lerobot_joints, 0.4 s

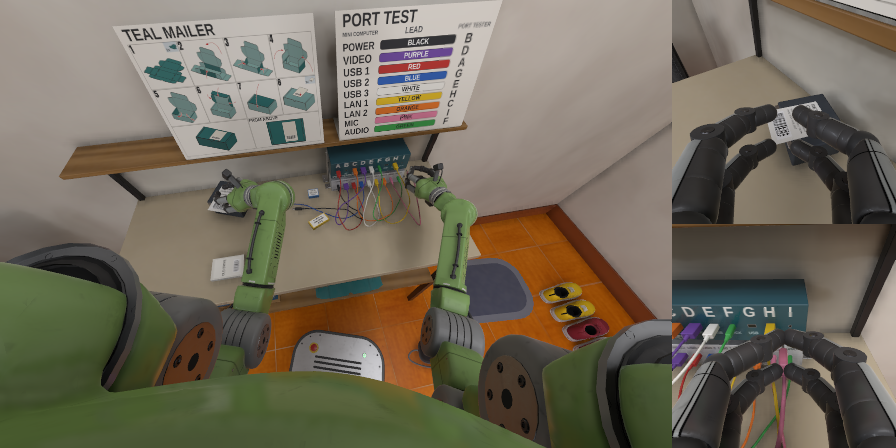R joints 11 -16 58 57 59 -50 53, 695 -187 157, 88 33 -34, 36 -93 0, 0, tips 18 -5 146, 18 6 146, -18 7 147, -18 -9 147. L joints 0 -37 77 67 94 97 -54, 496 407 187, 31 83 -47, 94 -35 0, 13, tips 18 15 146, 18 -14 147, -18 -15 147, -18 14 147. Torso joints 705. Base. Camera 101 9 737, 52 7 -85, 13 -99 0
{"right_j1.pos": 10.6, "right_j2.pos": -16.3, "right_j3.pos": 58.4, "right_j4.pos": 57.4, "right_j5.pos": 59.4, "right_j6.pos": -49.6, "right_j7.pos": 53.5, "right_grip.pos": 0, "right_thumb_x.pos": 18.4, "right_thumb_y.pos": -4.7, "right_thumb_z.pos": 146.0, "right_index_x.pos": 18.4, "right_index_y.pos": 6.3, "right_index_z.pos": 145.9, "right_middle_x.pos": -18.4, "right_middle_y.pos": 6.9, "right_middle_z.pos": 146.7, "right_ring_x.pos": -18.4, "right_ring_y.pos": -9.2, "right_ring_z.pos": 146.8, "left_j1.pos": 0.2, "left_j2.pos": -36.9, "left_j3.pos": 76.6, "left_j4.pos": 67.3, "left_j5.pos": 93.7, "left_j6.pos": 96.8, "left_j7.pos": -54.2, "left_grip.pos": 10, "left_thumb_x.pos": 18.4, "left_thumb_y.pos": 14.6, "left_thumb_z.pos": 146.4, "left_index_x.pos": 18.4, "left_index_y.pos": -14.3, "left_index_z.pos": 146.5, "left_middle_x.pos": -18.4, "left_middle_y.pos": -14.5, "left_middle_z.pos": 146.8, "left_ring_x.pos": -18.4, "left_ring_y.pos": 14.3, "left_ring_z.pos": 146.9, "t1.pos": 705.0, "forward.pos": 0.0, "left.pos": 0.0, "turn_left.pos": 0.0}

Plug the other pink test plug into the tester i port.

{"right_j1.pos": 8.7, "right_j2.pos": -11.4, "right_j3.pos": 54.4, "right_j4.pos": 53.0, "right_j5.pos": 56.4, "right_j6.pos": -43.1, "right_j7.pos": 52.5, "right_grip.pos": 0, "right_thumb_x.pos": 18.4, "right_thumb_y.pos": 4.1, "right_thumb_z.pos": 141.2, "right_index_x.pos": 18.4, "right_index_y.pos": -6.9, "right_index_z.pos": 139.7, "right_middle_x.pos": -18.4, "right_middle_y.pos": -8.3, "right_middle_z.pos": 139.4, "right_ring_x.pos": -18.4, "right_ring_y.pos": 5.8, "right_ring_z.pos": 140.2, "left_j1.pos": 0.3, "left_j2.pos": -37.0, "left_j3.pos": 76.7, "left_j4.pos": 67.5, "left_j5.pos": 93.7, "left_j6.pos": 96.8, "left_j7.pos": -54.2, "left_grip.pos": 10, "left_thumb_x.pos": 18.4, "left_thumb_y.pos": 14.0, "left_thumb_z.pos": 146.0, "left_index_x.pos": 18.4, "left_index_y.pos": -14.1, "left_index_z.pos": 145.8, "left_middle_x.pos": -18.4, "left_middle_y.pos": -14.8, "left_middle_z.pos": 146.8, "left_ring_x.pos": -18.4, "left_ring_y.pos": 13.9, "left_ring_z.pos": 146.5, "t1.pos": 705.0, "forward.pos": 0.2, "left.pos": 0.1, "turn_left.pos": 0.0}
